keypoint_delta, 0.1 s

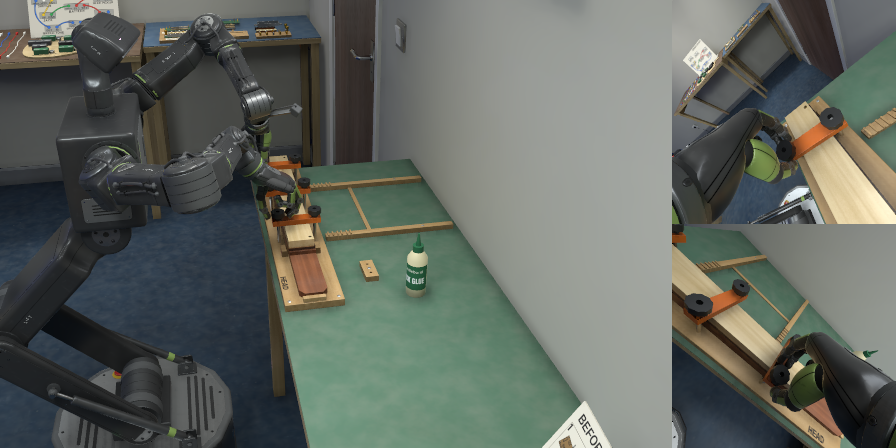R -139 814 1526, 0 100 0, 94 0 34, 37, tips 15 20 124, 24 73 125, 6 72 125, -10 40 66, -21 39 60. L -201 816 1840, 0 100 0, 14 0 -99, 29, tips 16 -24 125, 24 -68 126, 6 -69 125, -10 -40 66, -22 -39 60. Base. Camera 916, 0 48 87, 100 0 0

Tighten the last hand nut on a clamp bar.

R500500500t500500500i500500500m500500500r500500500l500500500 L500500500500500518500500482t500496499i500504500m500503500r500500499l501500499 B500500500
